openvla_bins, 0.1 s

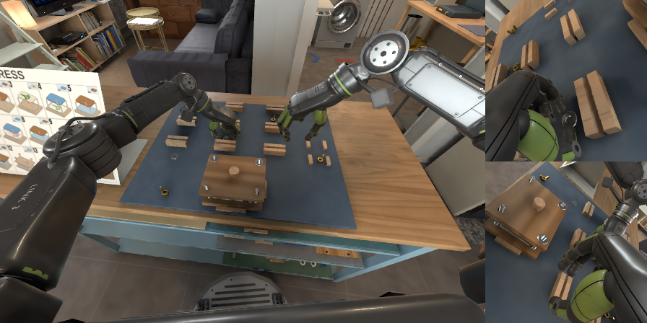R 142 -66 484, 0 62 78, -99 -9 8, 37, tips 16 21 124, 23 73 126, 6 72 125, -10 41 66, -22 39 59. L -57 -83 677, 4 63 77, -100 7 0, 8, tips 18 -29 107, 18 -62 108, 7 -43 70, -10 -40 63, -21 -39 56. Base. Head -4 51. Camera 481, 0 -63 -78

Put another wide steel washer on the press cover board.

128 128 128 128 128 128 97 128 128 128 128 128 128 128 128 128 128 128 128 128 128 128 127 126 127 128 128 128 0 128 128 128 128 128 128 128 128 127 128 128 127 128 129 127 128 128 128 128 128
